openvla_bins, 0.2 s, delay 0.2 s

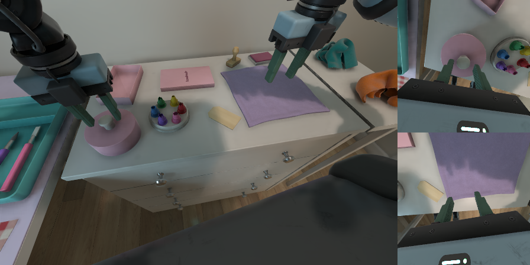R 200 -142 354, -1 57 82, 95 -24 18, 50. L -211 -34 320, 0 57 82, 95 -26 18, 46. Base. Head -18 55. Camera 1143, 0 -57 -82

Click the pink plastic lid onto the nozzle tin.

128 128 128 128 128 128 115 128 130 131 128 128 128 107 128 128 128 128 128
